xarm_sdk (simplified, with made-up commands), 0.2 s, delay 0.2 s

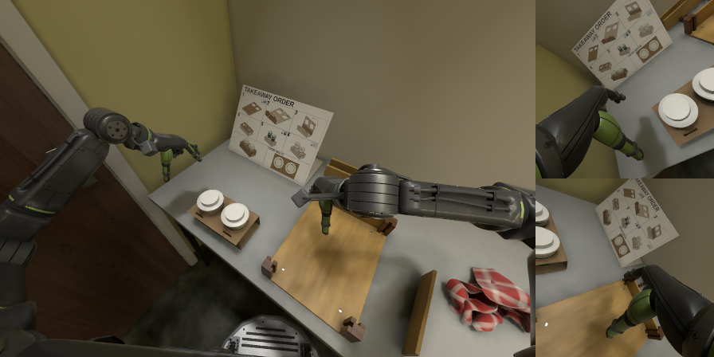R 394 -106 987, 0 0 -100, 99 14 0, 96, tips 15 -12 123, 24 105 124, 6 106 125, -10 40 66, -22 39 60. L 517 304 989, 0 0 -100, -85 53 0, 96, tips 15 13 123, 24 -104 125, 6 -106 125, -9 -40 66, -21 -39 60. Base. Camera 102 7 1411, 68 5 -74, 8 -100 0
right.set_servo_cartesian([393.9, -106.1, 986.5, -179.9, 0.1, 97.9])
right.set_gripper_position(850)
right.move_thumb(15.1, -12.0, 123.1)
right.move_index(23.9, 105.3, 124.5)
right.move_middle(6.2, 105.7, 125.3)
right.move_ring(-9.5, 40.5, 66.2)
right.move_little(-21.6, 38.9, 59.6)
left.set_servo_cartesian([517.5, 303.8, 989.2, -180.0, 0.0, -121.9])
left.set_gripper_position(850)
left.move_thumb(14.8, 12.6, 122.9)
left.move_index(23.6, -103.7, 125.0)
left.move_middle(6.3, -106.0, 125.4)
left.move_ring(-9.5, -39.9, 65.7)
left.move_little(-21.0, -38.9, 59.5)
base.move(0.0, 0.0, 0.0)

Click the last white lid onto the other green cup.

finish()
